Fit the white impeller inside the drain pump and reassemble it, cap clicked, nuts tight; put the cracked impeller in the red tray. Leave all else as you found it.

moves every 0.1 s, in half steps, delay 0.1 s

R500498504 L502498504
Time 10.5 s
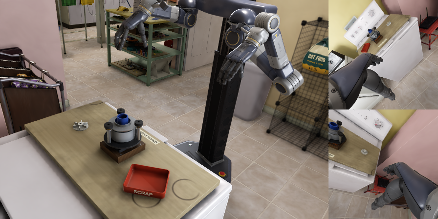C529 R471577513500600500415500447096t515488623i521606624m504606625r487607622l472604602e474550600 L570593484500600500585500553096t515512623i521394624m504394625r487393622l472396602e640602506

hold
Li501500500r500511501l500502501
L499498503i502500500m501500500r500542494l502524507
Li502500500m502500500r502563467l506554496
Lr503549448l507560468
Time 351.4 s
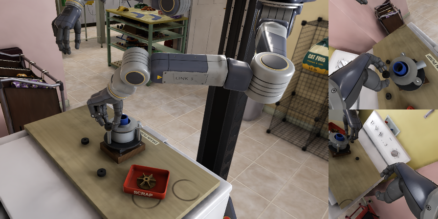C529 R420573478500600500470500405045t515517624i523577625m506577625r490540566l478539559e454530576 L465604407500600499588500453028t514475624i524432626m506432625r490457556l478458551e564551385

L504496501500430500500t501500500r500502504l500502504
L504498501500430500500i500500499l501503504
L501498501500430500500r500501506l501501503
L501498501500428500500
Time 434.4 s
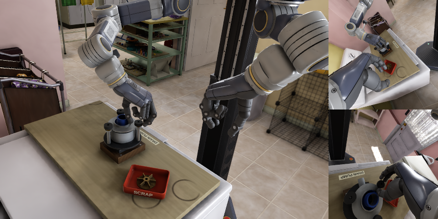C529 R486605413500600500599500516028t515525624i524568625m506568625r490540566l479540559e458547478 L534573363499600500570500429030t515476624i524431625m506431625r490460566l479460559e612539384

R501500504499402501500e593474412
R501498504500442503500
R499498504500480503500
hold
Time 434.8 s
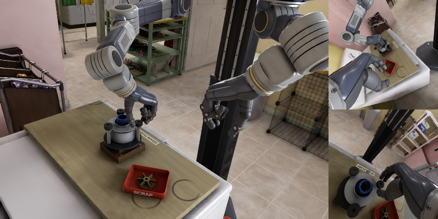C529 R487605413501600500574499567028t515525624i524568625m506568625r490540566l478539559e471543467 L535573363499600500570500429030t515476624i524431625m506431625r490460566l479460559e612539384

hold
hold
Rt500501500i500499500m500499500
R501498504500502500500t500505500i500495500m500495500
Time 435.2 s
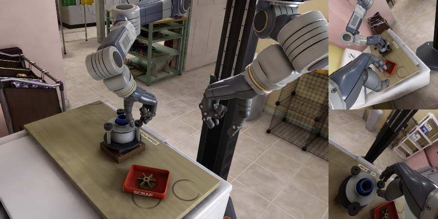C529 R486605413500600500574500567028t515525624i524568625m506568625r490540566l478539559e471543467 L534573363499600500570500429030t515476624i524431625m506431625r490460566l479460559e612539384

R500498506500512500500m500495500
R500500506500550500500t500505500i500495500m500495500
R497500506499588501500t500501500i500499500m500499500e421522568
R497500506497604500500t501505499i500498499m500498499r500500499e411522592
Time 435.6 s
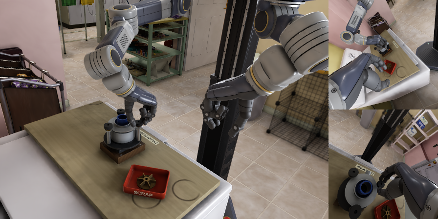C529 R487605413499600501589500545020t514529625i524564626m506563626r490540566l478539559e461546475 L535573363499600500570500429030t515476624i524431625m506431625r490460566l479460559e612539384

R499500507499608499500t502509497i499496498m500496498r500500497l501500497
R500500506499610499500i499495499e434518601
R500498503499608499500t502509498i499494499m500494498r500500497
R501498504499598499500r500500497l501501497e459484575
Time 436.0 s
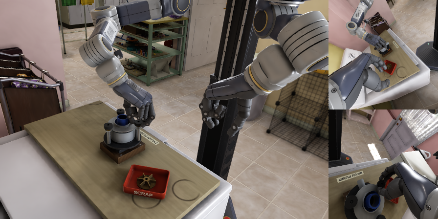C529 R486605414499600501594501466018t515531624i524564625m507563625r490540563l479539557e446549497 L534573363499600500570500429030t515476624i524431625m506431625r490460566l479460559e612539384

R501498504500588500500e471460550
R500498503500580500500r500500497l500501498e479446533
R500500503497570500500r500501497l500500498
R501500504499564501500
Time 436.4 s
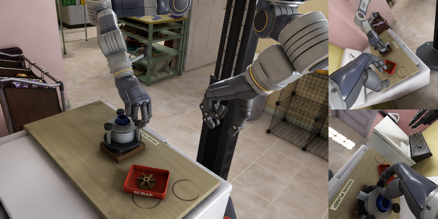C529 R486605414500600501554501416018t515530624i524563625m507562625r490540560l479540554e441538505 L535573363499600500570500429030t515476624i524431625m506431625r490460566l479460559e612539384

R501500504500562500500t501508498i499496499m499496499r500501498l500501498e500476494 Le496498499
R501500504501566499500t501509497m499496498r500501498e503528497
R501498504500572497500t502510497i499495498e508568494
R500498503499578499500m500495498r500501499l500501499
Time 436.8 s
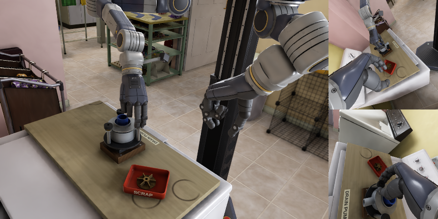C529 R486605414500600501508501400018t515530624i524563626m506563625r490541557l478541552e441542505 L535573363499600500570500429030t515476624i524431625m506431625r490460566l479460559e612539384

R500498503499588501500
R501498501501600501500
R500498500500606500500
R500498500500606500500e560524413
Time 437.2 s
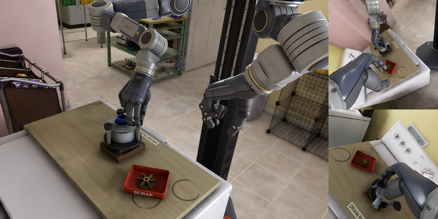C529 R486605414501600500443500418018t515530624i524563625m506562625r490542556l478542551e449550492 L535573363499600500570500429030t515476624i524431625m506431625r490460566l479460559e612539384

R500498503501574501500
R501498504501530501500
hold
hold
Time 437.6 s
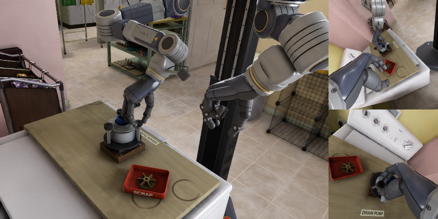C529 R486605414500600499414500449018t515530624i524563625m506562625r490542556l478542551e455552484 L535573363499600500570500429030t515476624i524431625m506431625r490460566l479460559e612538384

Rt501507499i500497500m500497499r499501499
Rr499501500
R500498503t500504499i499498499m500498499
R500498503500498500500t500501499i499499499m500499499r501499500
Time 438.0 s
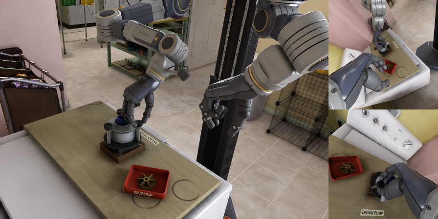C529 R486605414500600500414500449018t515530624i524563626m506563625r490543556l478542551e455552484 L534573363499600500570500429030t515476624i524431625m506431625r490460566l479460559e612538384

R500498503500480500500t500499500i500501500m500501500
R500496503500438500500t500498500i500502500m500502500e462484547
R500496503500404500500t500497500i500503500m500503500
R500496506500392500500e448474584
